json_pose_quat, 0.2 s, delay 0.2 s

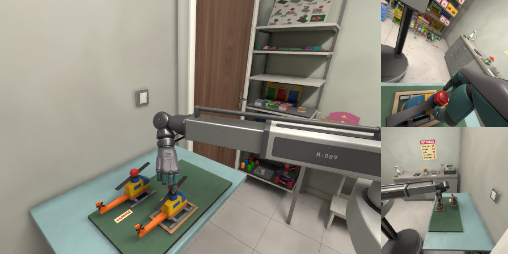R 674 126 155, 1 1 -100, -64 77 0, 22, tips 15 19 122, 15 76 123, 6 36 87, -8 31 78, -18 32 71. Base. Camera 351 610 613, 43 -82 -37, -88 -47 2
{"arm": {"position": [0.674, 0.126, 0.155], "rotation": [0.006, -0.343, 0.939, 0.001], "gripper": 0.022, "thumb": [0.015, 0.019, 0.122], "index": [0.015, 0.076, 0.123], "middle": [0.006, 0.036, 0.087], "ring": [-0.008, 0.031, 0.078], "little": [-0.018, 0.032, 0.071]}, "base": [0.000, 0.000, 0.000]}

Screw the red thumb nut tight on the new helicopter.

{"arm": {"position": [0.674, 0.125, 0.155], "rotation": [0.000, -0.330, 0.944, 0.004], "gripper": 0.015, "thumb": [0.015, 0.024, 0.122], "index": [0.015, 0.072, 0.123], "middle": [0.006, 0.036, 0.086], "ring": [-0.008, 0.031, 0.077]}}
